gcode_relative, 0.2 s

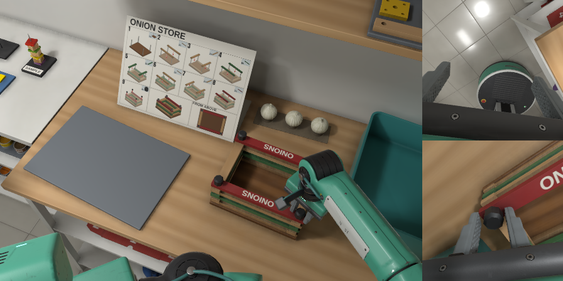R 191 -586 131, 0 0 -100, 95 31 0, 33. L 646 251 211, 0 0 -100, 0 -100 0, 110. Base. Camera -114 -180 1060, 52 -25 -81, -40 -91 2

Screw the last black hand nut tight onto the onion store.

T1 G91 G1 X0.0 Y0.6 Z-0.1 A0.6 B-0.1 C23.1 S32.8
